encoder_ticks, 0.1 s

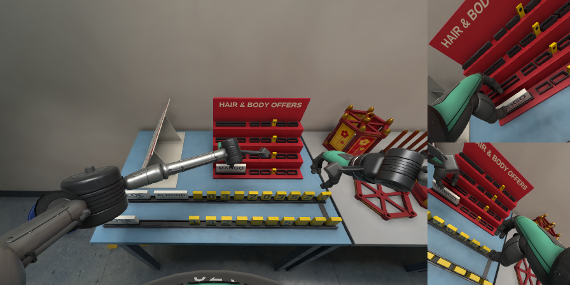R joints 45 94 -72 130 39 -42 61, 379 -329 206, 1 0 -100, 100 0 1, 35, tips 15 22 124, 23 72 125, 6 72 125, -10 40 66, -21 39 60. L joints 52 7 -80 70 14 -65 72, 527 -72 103, 6 0 -100, -100 4 -6, 38, tips 15 -25 124, 24 -71 126, 7 -84 128, -10 -41 66, -21 -40 59. Torso joints 428. Base. Head 0 46. Camera 84 0 669, 69 0 -72, 0 -100 0
2560,3115,1226,3525,2487,1567,2739,35,15,22,124,23,72,125,6,72,125,-10,40,66,-21,39,60,2641,2122,1137,2849,2208,1308,2872,38,15,-25,124,24,-71,126,7,-84,128,-10,-41,66,-21,-40,59,428,0,0,2048,2048,2569

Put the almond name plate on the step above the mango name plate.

2560,3115,1226,3527,2485,1564,2740,35,15,22,124,23,72,125,7,72,125,-10,40,66,-21,39,60,2639,2201,1152,2969,2225,1262,2865,30,15,-24,124,24,-69,126,6,-70,126,-10,-41,65,-21,-40,59,428,0,0,2048,2048,2569
